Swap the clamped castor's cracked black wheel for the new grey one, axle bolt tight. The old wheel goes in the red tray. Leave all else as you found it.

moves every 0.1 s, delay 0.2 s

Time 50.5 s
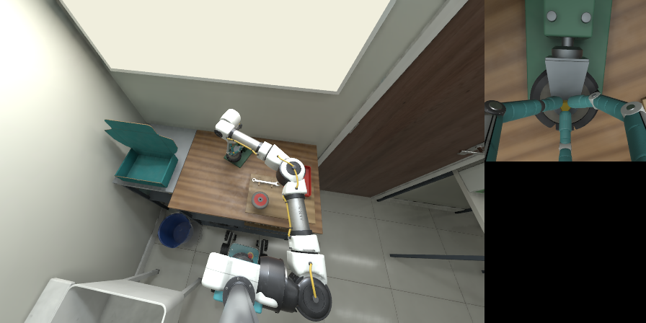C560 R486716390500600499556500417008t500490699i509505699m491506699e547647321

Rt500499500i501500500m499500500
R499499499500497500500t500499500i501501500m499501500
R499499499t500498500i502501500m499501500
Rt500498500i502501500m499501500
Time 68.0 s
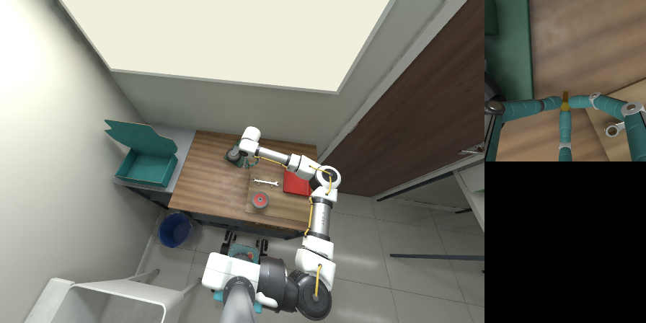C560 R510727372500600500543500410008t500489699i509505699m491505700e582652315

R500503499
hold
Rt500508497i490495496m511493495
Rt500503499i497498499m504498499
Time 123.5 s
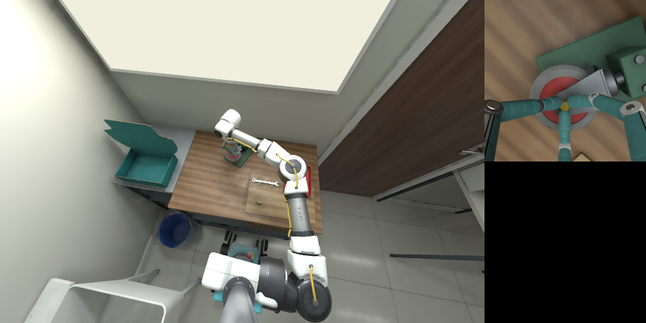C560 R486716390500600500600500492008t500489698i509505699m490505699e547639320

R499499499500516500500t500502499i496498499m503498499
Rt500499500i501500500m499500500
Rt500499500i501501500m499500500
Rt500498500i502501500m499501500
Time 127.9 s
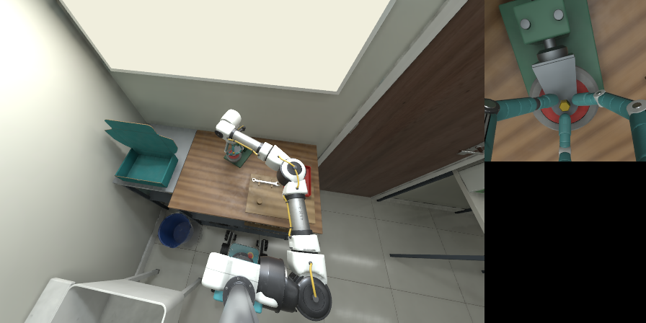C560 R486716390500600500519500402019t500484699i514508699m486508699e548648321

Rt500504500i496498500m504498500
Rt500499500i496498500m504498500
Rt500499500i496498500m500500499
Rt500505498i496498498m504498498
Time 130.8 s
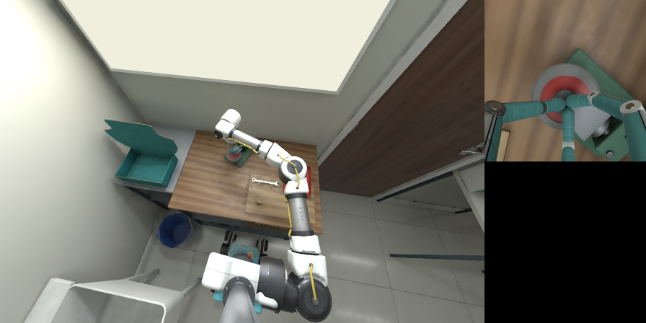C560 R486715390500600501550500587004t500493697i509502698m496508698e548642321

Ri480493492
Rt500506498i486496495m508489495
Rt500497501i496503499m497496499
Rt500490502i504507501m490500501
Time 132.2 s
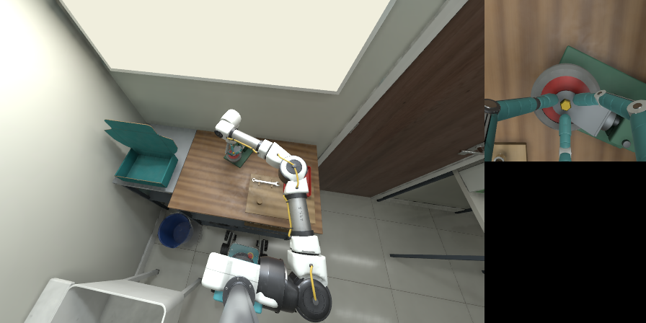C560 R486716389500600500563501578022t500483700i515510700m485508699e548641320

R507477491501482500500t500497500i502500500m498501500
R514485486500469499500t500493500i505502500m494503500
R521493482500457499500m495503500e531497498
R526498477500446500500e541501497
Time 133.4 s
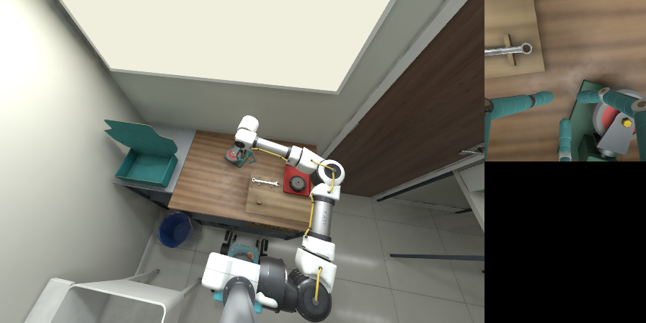C560 R509709370499600501418499558034t500476700i520511700m480511699e582640314

R531501472499432499500
R531501472499433500500
R531501472500433500500e536508480
R530501472500433500500
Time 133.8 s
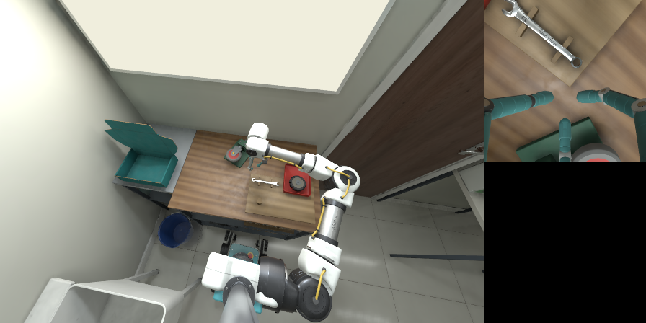C560 R519710361500600500402500483034t500476700i520511700m480511699e595643308

R530502472500434499500
R527505474500439499500
R524508478499446499500
R518513482499457500500e521512484
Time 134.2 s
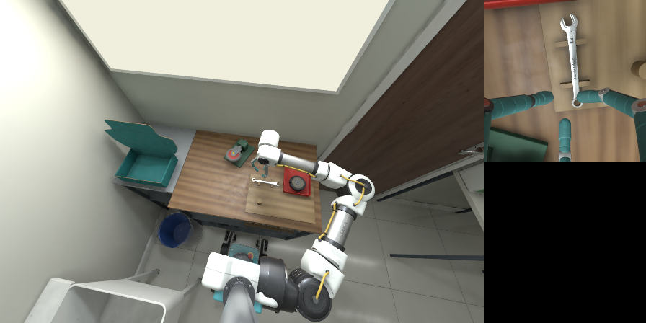C560 R530711352500600500441500419034t500476700i520511700m480511699e606646301

R514520487499468500500e515512488
R508529491500480500500
R504536495500489500500
R501537497
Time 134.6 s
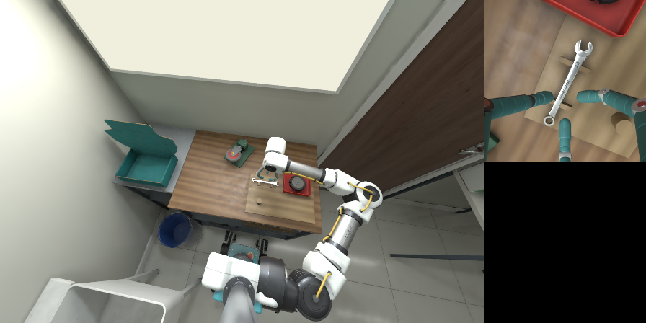C560 R535719347499600500481499402034t500476700i520511700m480511699e612650297

R499532499
R498520499
hold
hold
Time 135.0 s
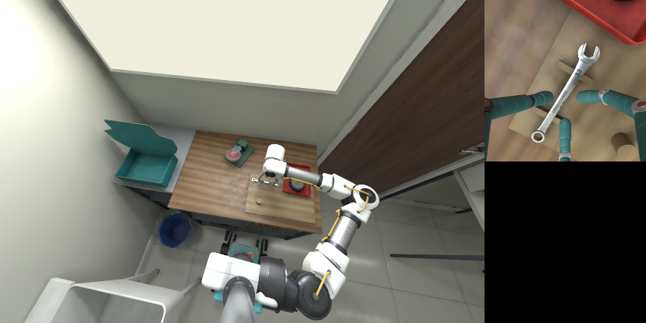C560 R536728347499600499483499401034t500476700i520511700m480511699e612656296

hold
hold
R500503500
R500507500
R500510499500500499500
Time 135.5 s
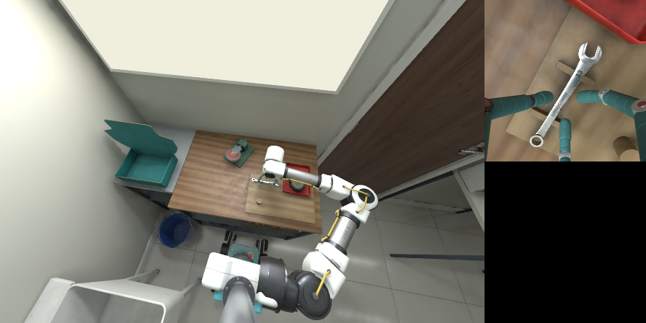C560 R536729347500600500483499401034t500476700i520511700m480511699e612657296

R499510499
R498509499
R499508500
R499506499
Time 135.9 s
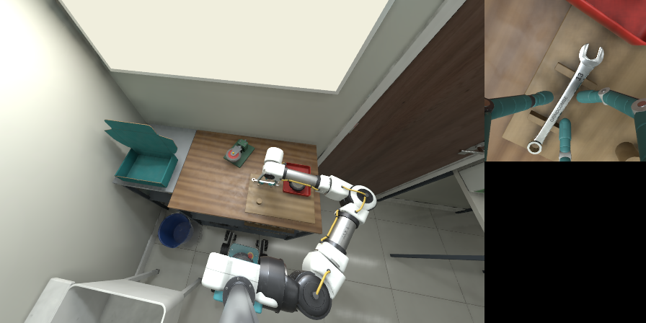C560 R536733347500600499483499401034t500476700i520511700m480511699e612659296

hold
hold
hold
Rt500504500i497498500m502499500
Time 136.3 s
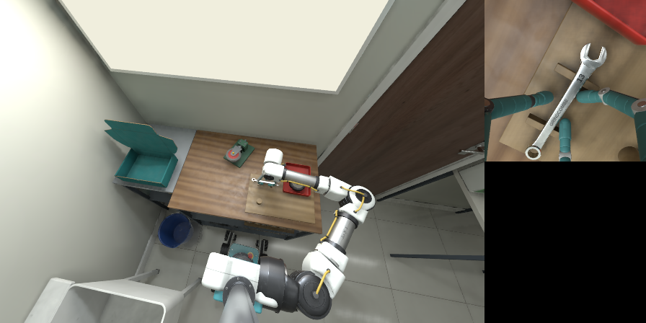C560 R536735347500600500483500401034t500476700i520511700m480511699e612660296

Rt500506500i495497500m504498500
Rt500506500i495497500m504498500
Rt500506499i495497499m504498500
Ri496498499m504498500
Rt500501500m504498500
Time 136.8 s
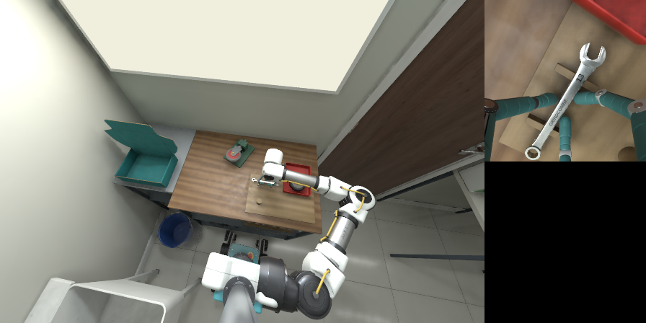C560 R536735347500600499483500401022t500483700i515508700m484509699e612660296

Rt500504499i495497498m504497498
Rt500509497i490494496m508495496
Rt500510497i489493496m509494496
Rt500510497m508494497
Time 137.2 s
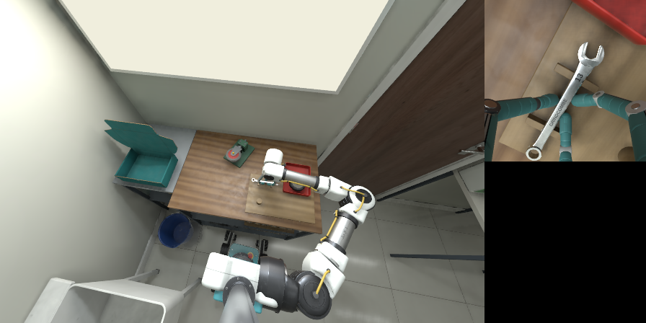C560 R536735347500600499483500401016t500484700i511508699m488508699e612660296

hold
Rt500510497m504495498
Ri496493498
hold
hold
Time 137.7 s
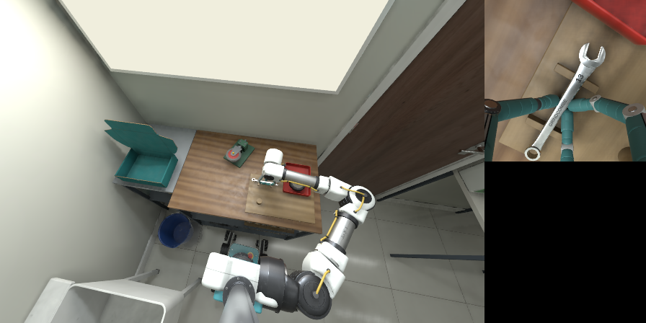C560 R536735347500600499483500401010t500485699i506507697m493507697e612660296

R499495500m503494499
R499492500
R499489500
R499489499
R499491499i497492498m503493498
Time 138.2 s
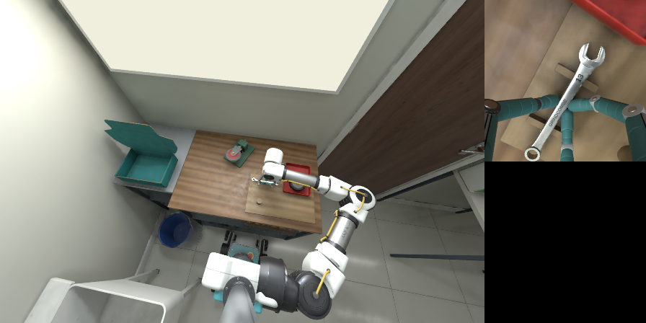C560 R536733347500600499483500401010t500485699i506507697m493507698e612659296

hold
hold
hold
R499488499
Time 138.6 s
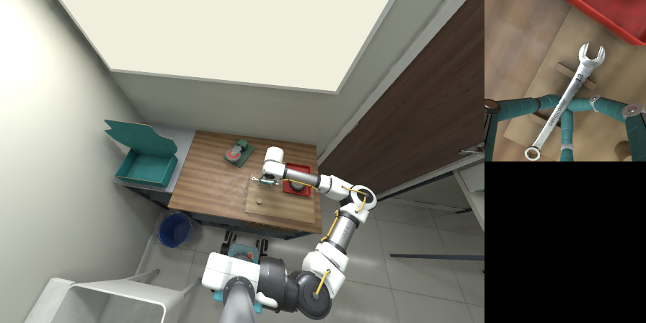C560 R536731347500600499483500401010t500485699i506507698m493507698e612658296

R498477500e502486499
R497466501500503500500
R496462502500508500500
R494467506500515500500
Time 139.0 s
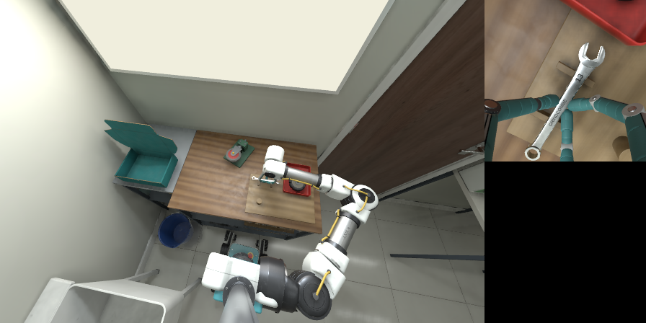C560 R536725347500600500482500402010t500485699i506507698m493507697e612654297

R492474510500524500500i498491498m502493498
R489482515499535500500
R485487520499545500500e482490514
R483491523499552499500i494495497m504495498e480491515
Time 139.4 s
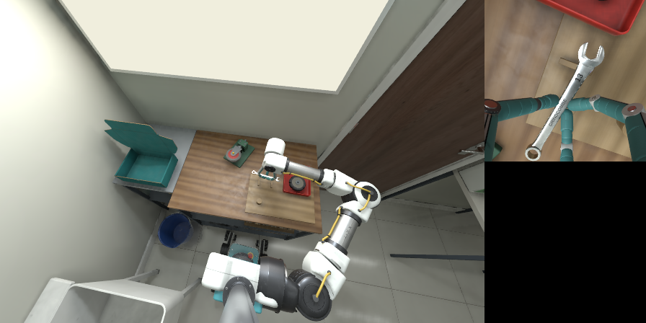C560 R533716351500600499453499412010t500485699i507506698m493506697e609649299

R481493524499556499500e476492517
R481494525499558499500e475494517
R481494525499559499500i496493498e475494516
R482495525499559499500e475493515
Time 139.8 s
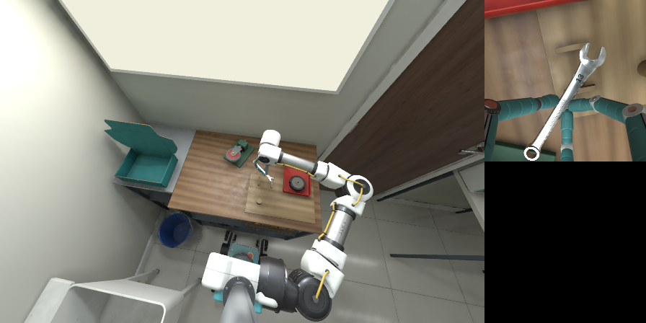C560 R528714358500600498413499451009t500485699i505507697m493507697e601646305

R482494525499559499500
R482494526499559499500
R481494526499559498500
R481495525499559498500e470494514
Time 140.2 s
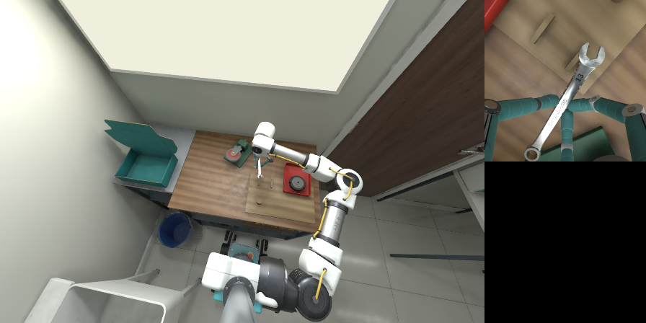C560 R522712367499600496402500518009t500485699i505507697m494507697e593644310

R481495525499559498500e470494513
R482494525499559498500e468493513
R482494525499559497500e468495511
R482494525499559497500e466494511
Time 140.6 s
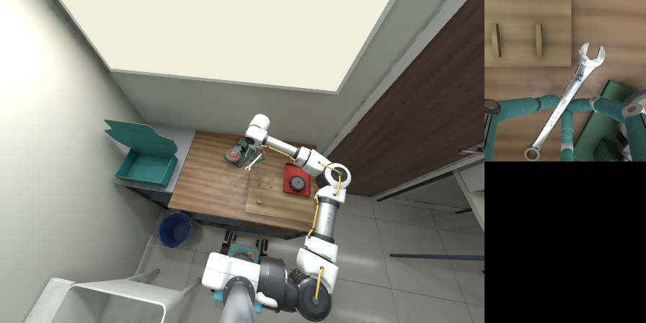C560 R516711376499600495435503576009t500485699i505507697m494507697e582642314

R482495524499557497500e465494510
R484496522499552497500
R486499518500543498500
R490506512500530498500
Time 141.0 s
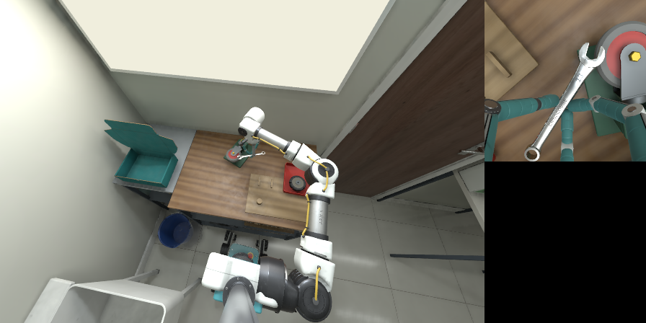C560 R511710384499600494496506600009t500485699i505507697m494507697e571640317

R494512506500517499500
R497511502i497492498
R499506500
hold
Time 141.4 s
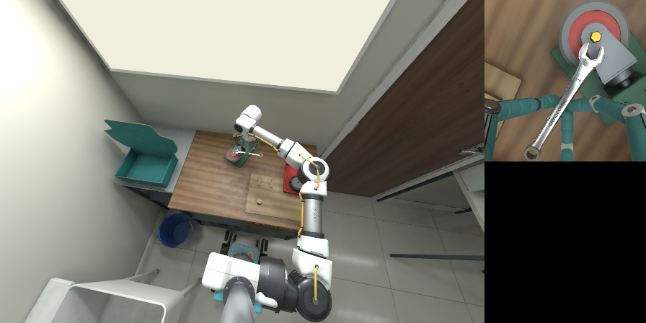C560 R509713387498600494523507597009t500485699i505507697m494507697e566641318

Ri495494498
R499499499
hold
R498502499
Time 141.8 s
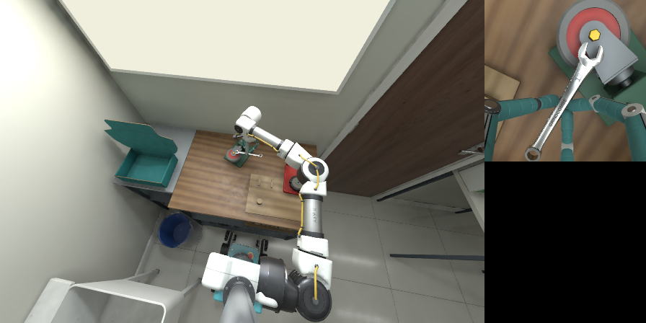C560 R509713387498600494524506597009t500485699i505507698m494507697e567642318

R497507498500501500500t500509497i497494497m503495498
R496510498500502500500i497494498
R497510498
R497506498t500510497
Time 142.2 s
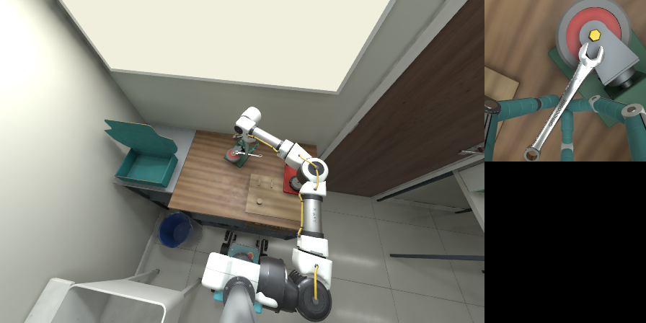C560 R509715387498600494525506597010t500485699i505507697m493507697e567643319

R496503498i496493498m504495498
R494501499i496493497
R492500499
R493499499
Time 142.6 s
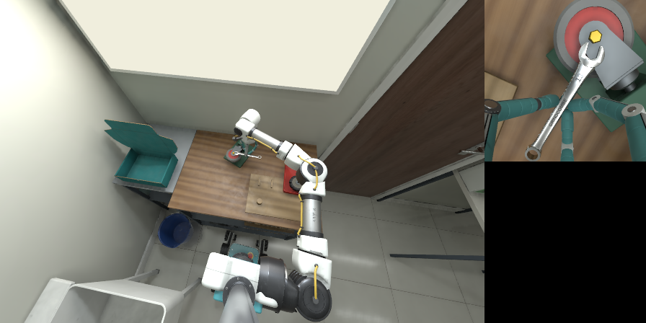C560 R507717387498600494525506597009t500485699i505507697m494507697e566644319

hold
hold
hold
R496499499
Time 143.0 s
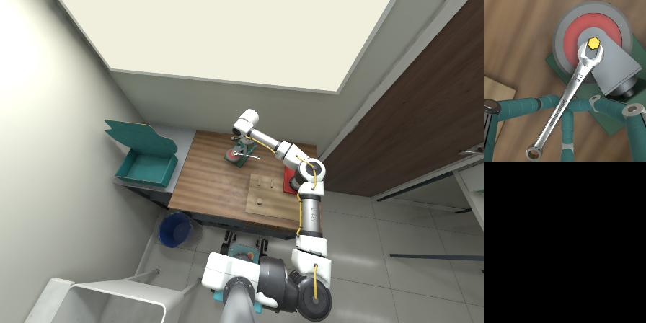C560 R506718387498600494525506597009t500485699i505507697m494507697e565644319

R494499498500501500500
R494499498
R495499498
R496498497500503499500
R497498496500505499500e499497499
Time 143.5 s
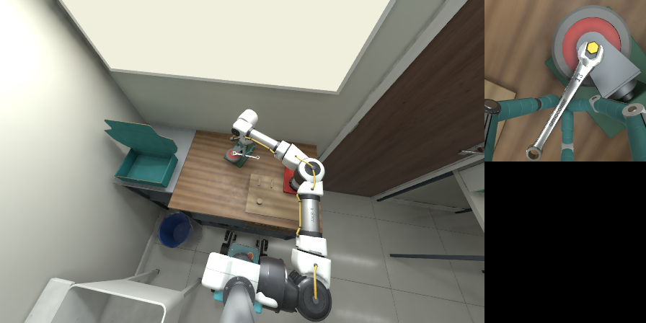C560 R505718387498600494526507596009t500485699i505507697m494507697e564644319

R497498493500509500500e503495499
R497499490500513500500e506497499
R497499489500515500500e508497498
R496499488500516500500e509500498
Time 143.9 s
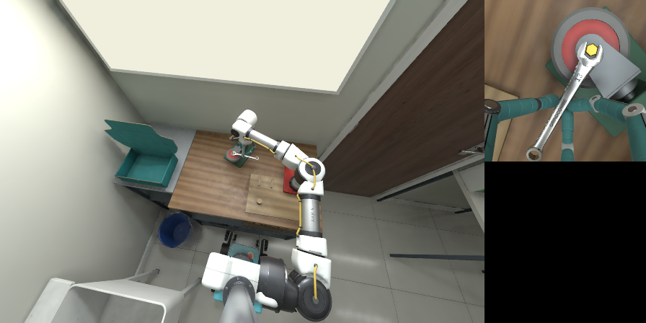C560 R504718385498600494537506593010t500486699i506507697m494508697e565643319

R495499488500517500500m503493498e508499498
R494499488500517500500
R494499488500517500500
R493499488500516500500
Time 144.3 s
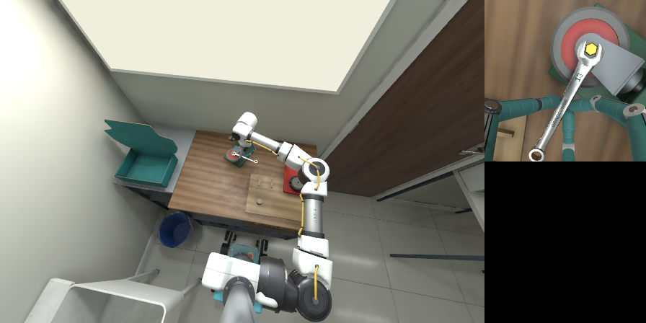C560 R503718382497600495552506585010t500486699i506508697m494508697e568642318

R492498487500516500500i495492497m503491497
R492498488500516500500
R492499489500514500500
R493499491499511500500
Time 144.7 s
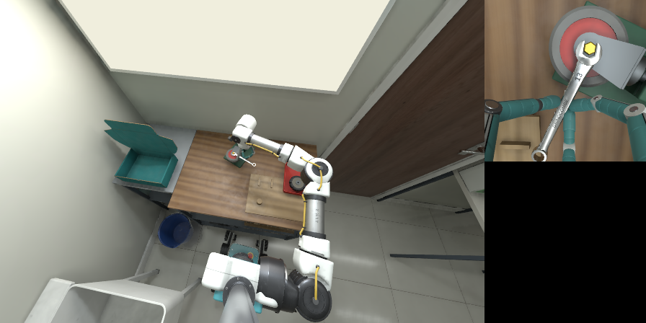C560 R501717379496600496568506574010t500487699i506508697m495509697e570641317

R494499493499507500500i494491497m502490498
hold
R496499497500498500500
R497499498500494500500
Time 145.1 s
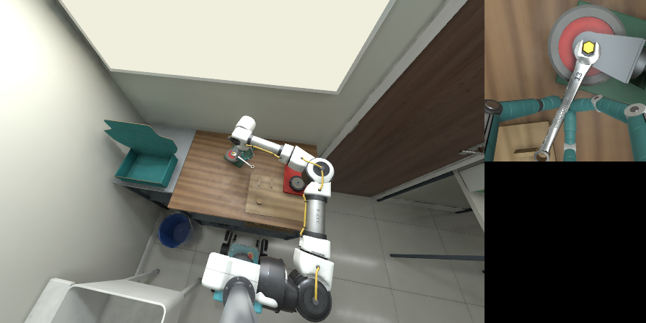C560 R500718377496600496575506566011t500488699i507509698m495510697e571641317

R499499500500492500500i493492497m500488498
R500499501500491500500
R500499502500491500500
R501499502500491500500
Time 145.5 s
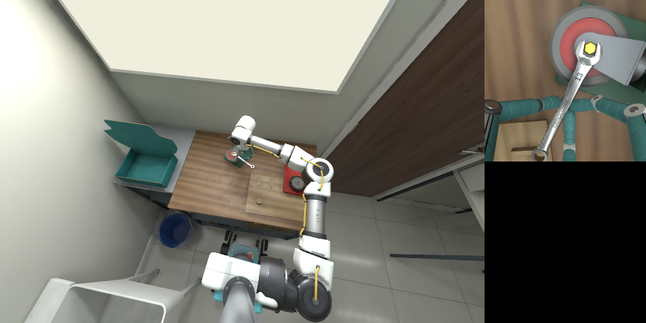C560 R501718378496600496570506571010t500487699i506508697m494509697e570641317

R501499503500492500500
R502499504500492500500i496493498m503491498
Rm504495498
hold
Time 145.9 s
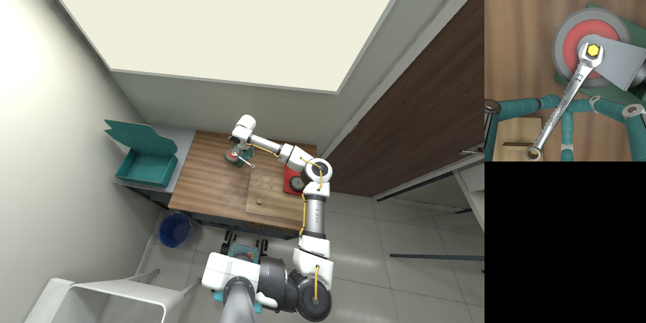C560 R501718379496600495563506578009t500485699i505507697m493507697e570642318

hold
hold
R504498497e505497498
R509497495
R511492495
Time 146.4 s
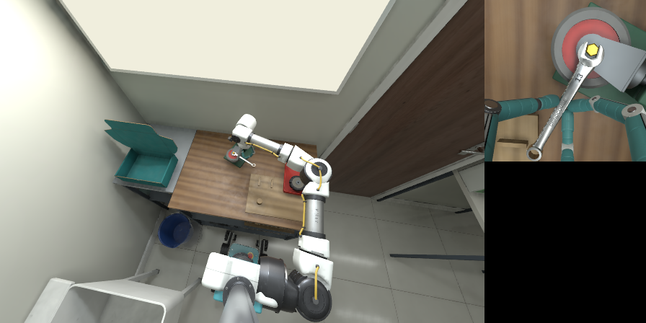C560 R502718380496600495561506579009t500485699i505507697m494507697e570642318

R511487495500499500500
R510485494500492500500
R510485491500482500500
R510490488499468500500
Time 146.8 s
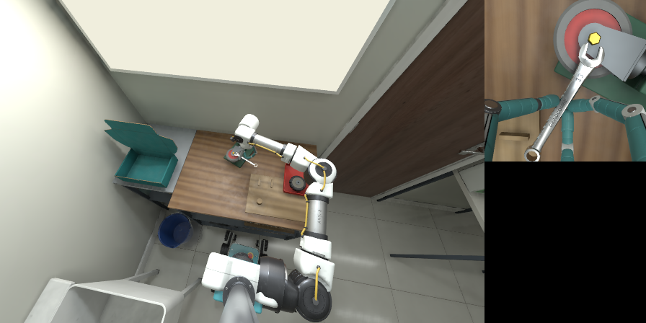C560 R506715378496600495560506580009t500485699i505507697m494507697e574640316

R512494485499456500500e512500496
R513498483500447500500
R514500481500443500500
R515500480500441500500
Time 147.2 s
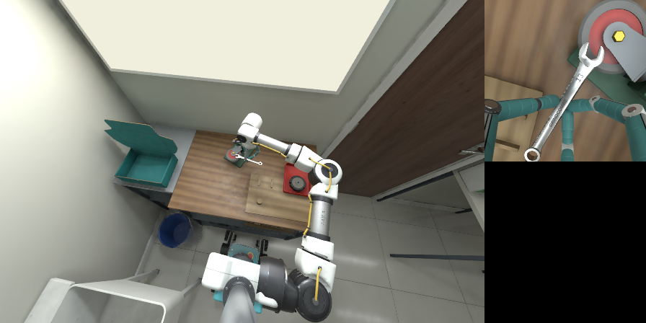C560 R510712374498600494526506596009t500485699i505507697m494507697e579639315

R516501480500440499500e519504493
R515501480500439500500e519504493
R515500480499439499500e519504492
R515500480499439500500e521505491
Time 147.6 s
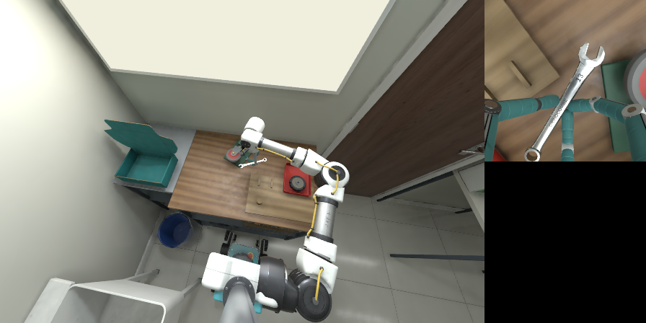C560 R516713368502600495458506591009t500485699i505507697m494507697e586641312

R516500480499439500500e522505490
R516501480500439500500e523505489
R516501479500439500500e525506487
R515501479500439500500e525506486
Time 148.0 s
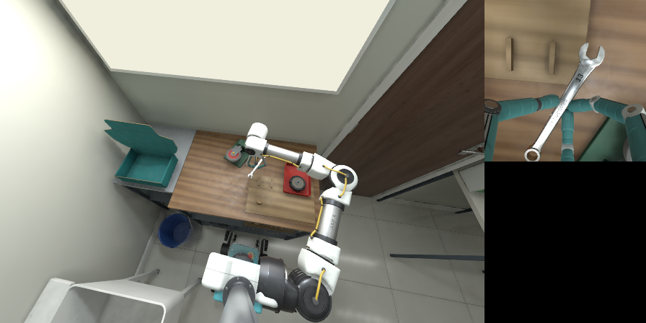C560 R521713362505600497409506541009t500485699i505507697m494507697e593642309

R515500479500439500500e527506484
R516500480500439500500e527506483
R516501480500439499500e526508483
R516503481500440499500e526509482
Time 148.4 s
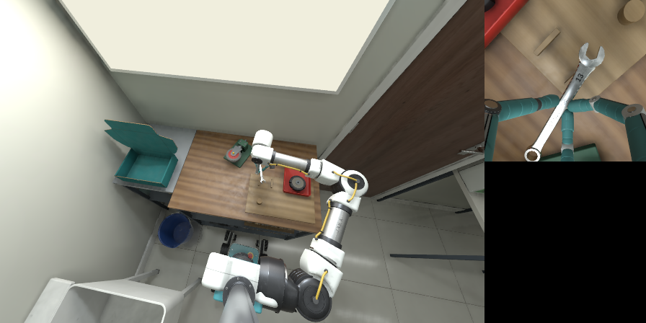C560 R527714356505600502404506472009t500485699i505507697m494507697e602644304

R515505481500442499500e526510481
R513507483500450500500e523509482
R511510486500460500500e518509485
R507517490499470500500
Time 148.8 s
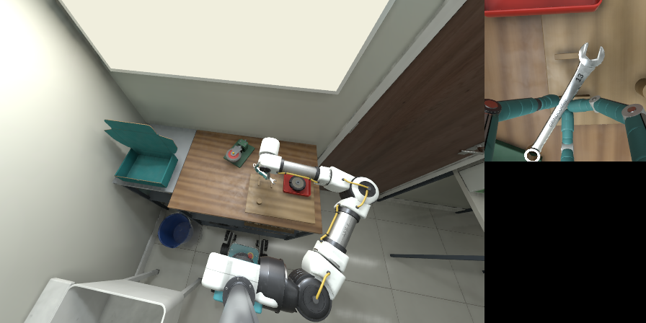C560 R533715350503600505444506417009t500485699i505507697m494507697e610647298

R505525492499477499500
R503532495500486499500
R500536497500493500500
R499531499
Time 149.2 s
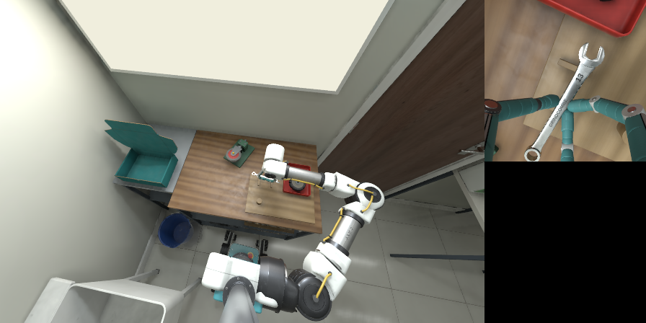C560 R535722347501600505476506403009t500485699i505507697m494507697e613652296

R499523499
R499516499501500500500
R499511499
R499506500
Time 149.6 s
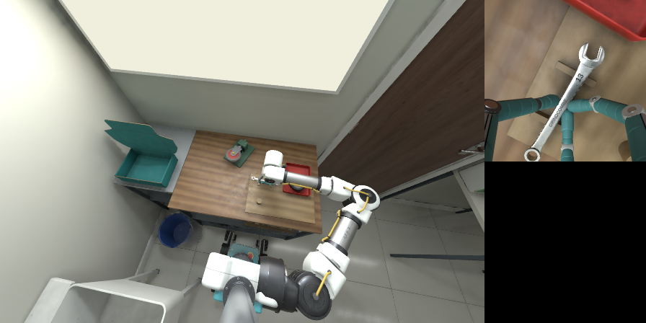C560 R535733346501600505480505402009t500485699i505507697m494507697e613657295

hold
hold
R499499499
hold
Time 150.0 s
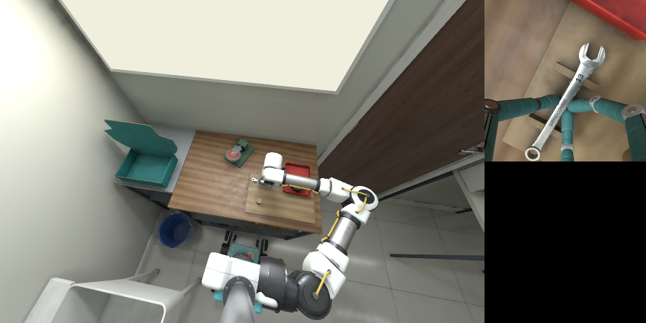C560 R535735346501600506480506402009t500485699i505507697m494507697e613658295

hold
Rt500505498i498497499m502497499
Rt500500501i500500501m500500501
Rt500499500i501500500m499500500
Rt500499500i502500500m498501500
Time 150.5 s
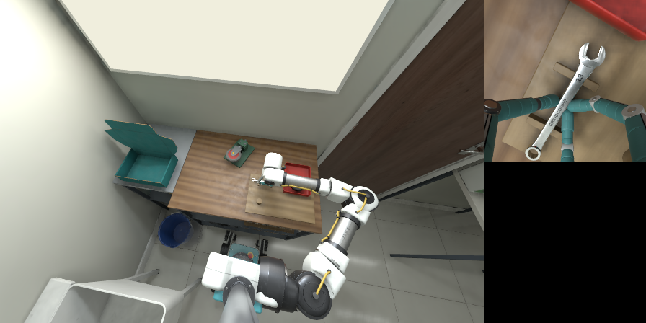C560 R535735346501600506480506402011t500484700i505508698m493508697e613658295

Rt500498499i502501499
Rt500498500i503501500m497501500
Rt500493500i510504501m492503501
Rt500495500i511503501m491503501
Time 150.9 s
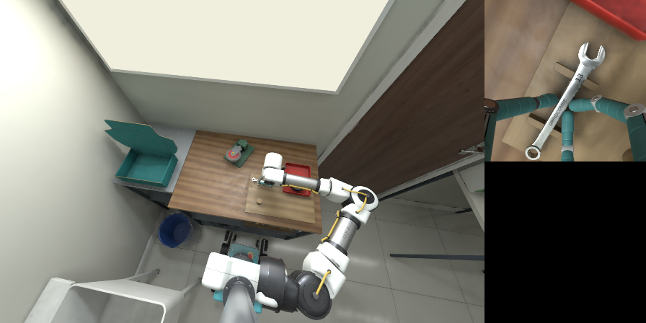C560 R535735346501600506480506402017t500481699i508509697m490509697e613658295

Ri509502502m492502502
hold
Ri502500501
Ri501500500m499500500
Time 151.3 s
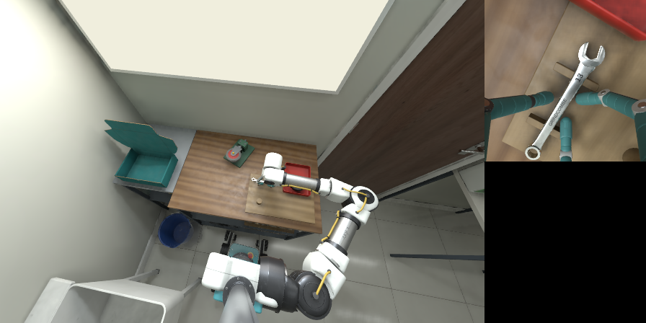C560 R535735346501600506480506402033t500477699i520512700m481512699e613658295

Rm499500500
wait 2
R499489499
R499478499t500497500i503501500m497502500
R499466499t500491500i508504500m492504500
R499458499t500488500i511506500m489506500e501476499
R498451499t500491500e500472499
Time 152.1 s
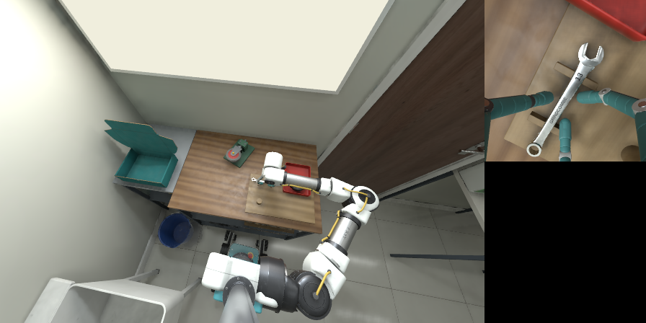C560 R535731346501600506480506402038t500475699i522513700m478513700e614655295

R498448500e499471499
R498453499
R499462499
R499476499
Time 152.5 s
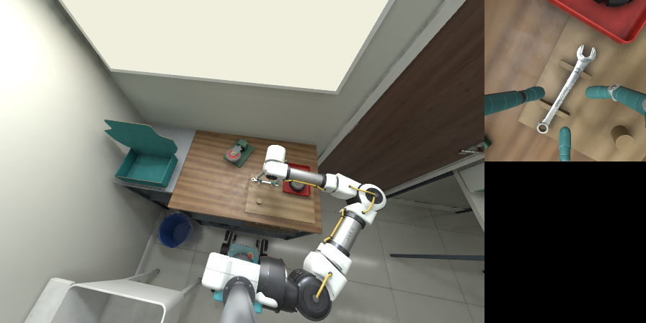C560 R535715347501600507480507402060t500464699i531518700m469518700e613646295

hold
hold
hold
hold
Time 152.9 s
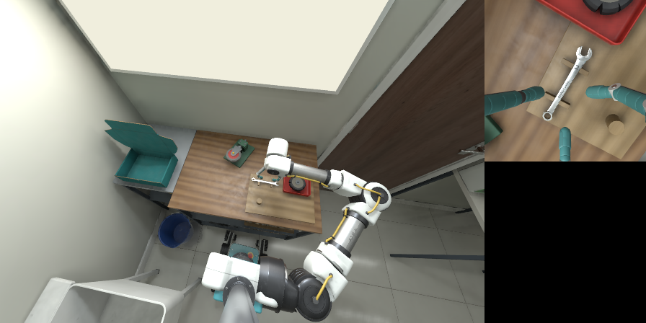C560 R536708346501600506480506402060t500464699i531518700m469518700e613643295

hold
hold
hold
hold
